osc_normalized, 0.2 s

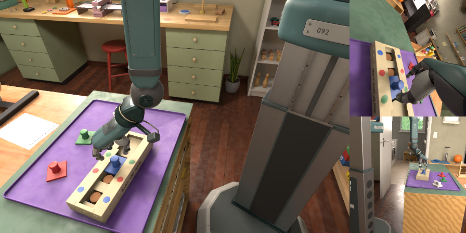R 384 -393 87, -12 -18 -98, 82 -57 0, 33, tips 15 13 125, 15 80 126, 6 44 74. Base. Camera 597 4 568, -60 -48 -64, -60 80 -2

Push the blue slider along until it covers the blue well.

[0.000, -0.002, -0.068, 0.000, 0.000, 0.000, 0.71, 0.000, 0.049, 0.000, 0.000, -0.052, 0.000, 0.000, 0.000, 0.000, 0.000, 0.000, 0.000]
